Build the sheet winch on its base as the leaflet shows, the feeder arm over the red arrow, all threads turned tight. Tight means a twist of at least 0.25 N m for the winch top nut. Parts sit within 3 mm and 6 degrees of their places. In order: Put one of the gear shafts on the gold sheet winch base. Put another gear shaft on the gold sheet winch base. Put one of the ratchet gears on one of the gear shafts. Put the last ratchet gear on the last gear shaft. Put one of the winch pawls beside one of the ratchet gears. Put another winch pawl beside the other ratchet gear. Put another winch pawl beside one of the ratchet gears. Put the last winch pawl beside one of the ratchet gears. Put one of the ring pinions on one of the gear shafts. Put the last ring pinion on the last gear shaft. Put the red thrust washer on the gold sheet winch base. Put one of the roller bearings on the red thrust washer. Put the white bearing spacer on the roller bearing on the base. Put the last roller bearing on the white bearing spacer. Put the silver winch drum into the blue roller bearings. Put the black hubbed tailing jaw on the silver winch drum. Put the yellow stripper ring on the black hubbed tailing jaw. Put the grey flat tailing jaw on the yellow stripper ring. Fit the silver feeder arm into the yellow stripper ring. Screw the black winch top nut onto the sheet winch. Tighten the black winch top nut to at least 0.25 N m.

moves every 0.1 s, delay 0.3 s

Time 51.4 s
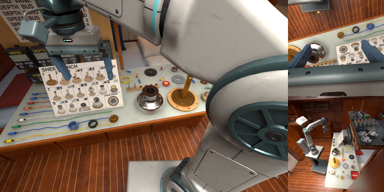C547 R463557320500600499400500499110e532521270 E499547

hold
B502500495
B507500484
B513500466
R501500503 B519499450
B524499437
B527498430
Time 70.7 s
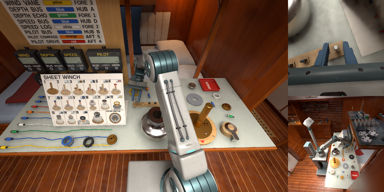C547 R488653378486581443403500524030e516559338 E499547

hold
hold
hold
R501496500
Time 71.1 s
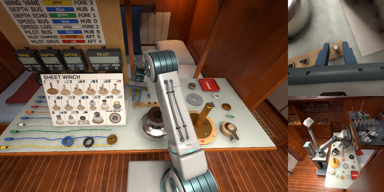C547 R488653378486581443403500524013e516559338 E499547

R501491500
R501483500
R503476499
R515476496
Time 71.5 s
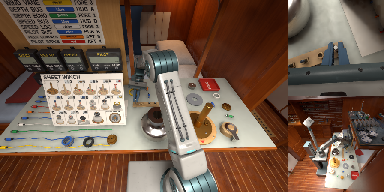C547 R488652378486581443403500524009e516559338 E499547

R533485490
R547492485
R552496484e518482487
R552497484
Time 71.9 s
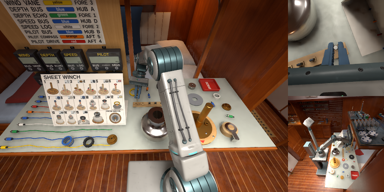C547 R493643377486581443403500524009e518554335 E499547

R552498484
R553498484
R552498484
R552497484
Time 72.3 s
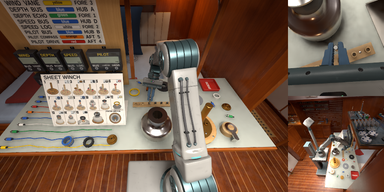C547 R514642370485581443403500524009e526547330 E499547

R552497484
R552497484
R552498485
R552498485
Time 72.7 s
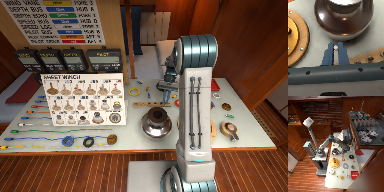C547 R536641363485581443403500524009e534542325 E499547

R552498484
R552498484
R552498484
R552498484
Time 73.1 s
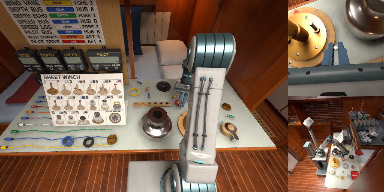C547 R558640357485581443403500525009e543540323 E499547

R552498484
R545499480
R531501472
R516506471
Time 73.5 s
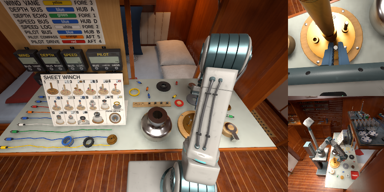C547 R579639350485581443403499525009e551540321 E499547

R504513478
R499514489
hold
hold
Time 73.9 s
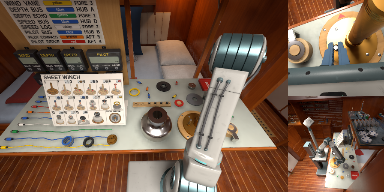C547 R591641340485581443403500524009e556539318 E499547

R500500500
R500500500
R500501500
R499503500
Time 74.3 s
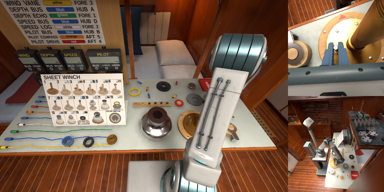C547 R590644337486581443403500524009e556539318 E499547

R499505500
R500505500
R500506500
R500507500
R500507500
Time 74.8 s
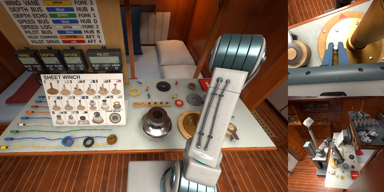C547 R590645337486581443403500524009e556539319 E499547

R500506500
R500504500
hold
hold
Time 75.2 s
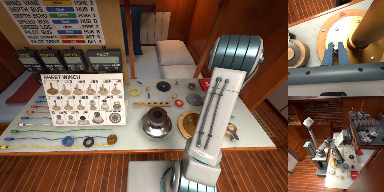C547 R590648337486581443403500524009e557540320 E499547

R500501500500500500511
hold
hold
hold
hold
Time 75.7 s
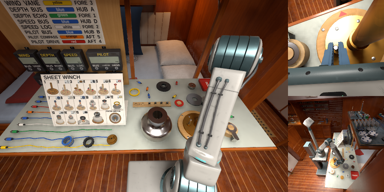C547 R590648338485581443403500524020e557541321 E499547

hold
R503488509
R508477519
R521478526501502499500
R533489528502505499500
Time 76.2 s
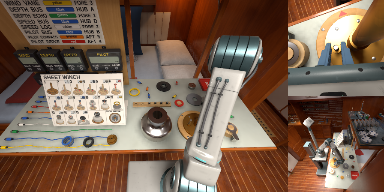C547 R590648338485581443403500524020e557541321 E499547

R542499529503506500500
R545504529503506500500
R545507529503507499500
R545509529503507498500
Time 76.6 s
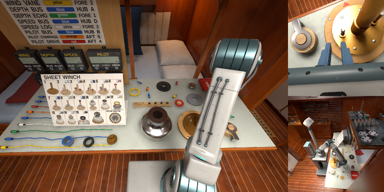C547 R598641347485582445404500527020e560543323 E499547

R545509528503507498500
R545509528503507499500
R544509526503506499500
R540511524502505499500
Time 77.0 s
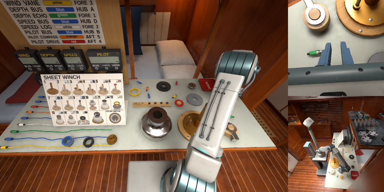C547 R619644361480584450407500537020e572556331 E499547

R527516517502504499500
R514520509
R505513503
R501505501
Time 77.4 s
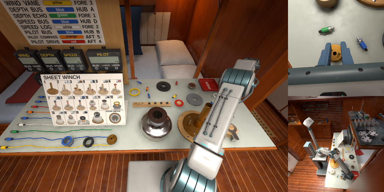C547 R636648371477586455411500545020e587576337 E499547

hold
hold
R499502501500500500540
R499505501500500500540
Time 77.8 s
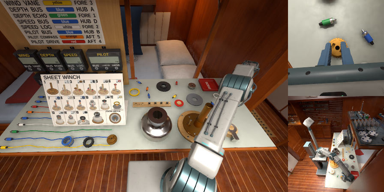C547 R638653373477587456411500546020e591583338 E499547

R499507500500499500540
R499507500500499500526
R499507500500499499500
R500509501
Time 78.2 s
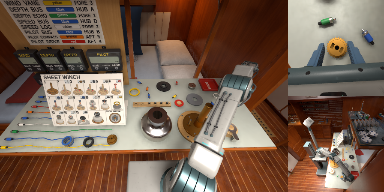C547 R638654373477587456411500546060e591583338 E499547

R500513500500499500500
R500517500
R500513500
hold
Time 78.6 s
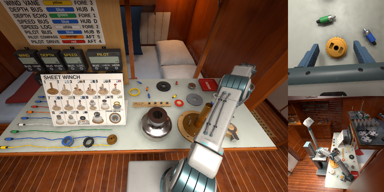C547 R638657373478587455410500545076e590584339 E499547

hold
hold
hold
R500500500500500500460
R500500500500500500460
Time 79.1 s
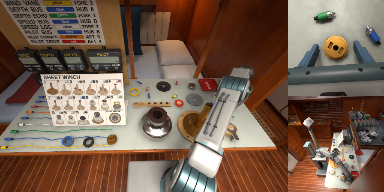C547 R638662373478587455410500544076e591586339 E499547

R500500500500500500460
R500500500500500500490
R499497499500500500490
R496485497500501500490
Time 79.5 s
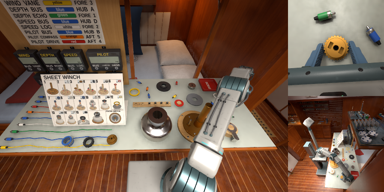C547 R638662373478587455410500544055e591586339 E499547

R490471493500504500500
R477468483500508500500
R464473474500512500500
R458477470500514500500e469445482
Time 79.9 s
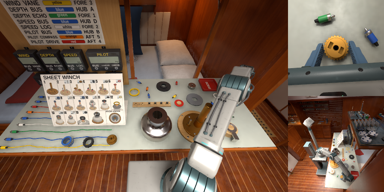C547 R636658372477587455411500545055e590584339 E499547

R457478469500514500500
R458479469500515501500
R458479469499515501500
R458479469499515500500
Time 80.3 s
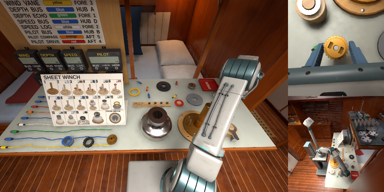C547 R622647362471587460420500560055e580563333 E499547

R457481470500514500500
R458486470500514501500
R462493472499513501500
R472504480499509500500
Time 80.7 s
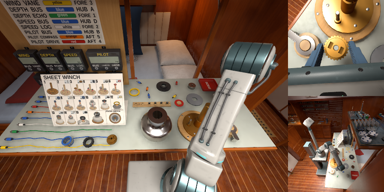C547 R607640351464587466432500574055e568545321 E499547

R483511488500506500500
R493510495
hold
hold
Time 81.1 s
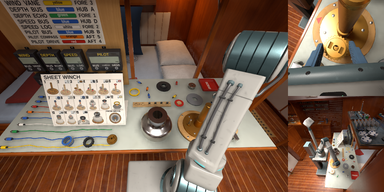C547 R591638339458587474447500585055e560535310 E499547

hold
R501500500
R501502501
R500504501500499500500
R500506500
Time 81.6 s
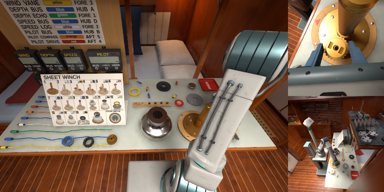C547 R590640338457587475448500586055e560534309 E499547

R500508500
R500510500
R500513500
R500515500
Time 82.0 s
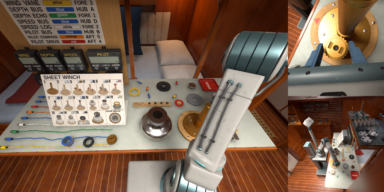C547 R590642338458587474448500585055e560535311 E499547

R500515500
R500512500
R500509500
R500505500
